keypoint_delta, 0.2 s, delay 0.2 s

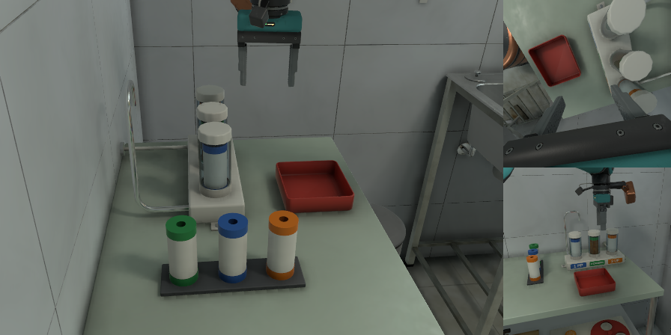R 37 315 880, 1 100 0, -100 1 2, 78. Camera 536, 1 50 87, 100 -3 0

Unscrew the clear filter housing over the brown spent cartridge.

R397517484495500471505500530
